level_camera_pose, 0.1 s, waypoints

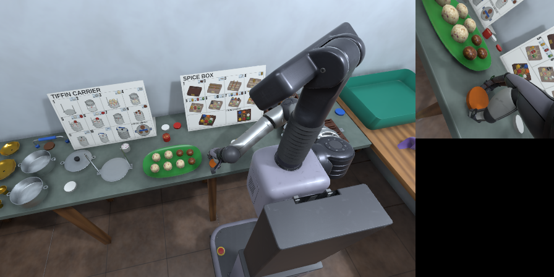R 12 902 573, 0 100 0, -53 0 85, 45, tips 13 11 105, 20 69 106, 5 68 105, -8 34 50. Base. Camera 916, -2 78 62, 100 2 0
R503725393500600500447500585045t500500500i500500500m500500500r500500500 B500500500

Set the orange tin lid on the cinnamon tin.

R504722394500600500447500585030t501510499i499494500m500496499r500500499
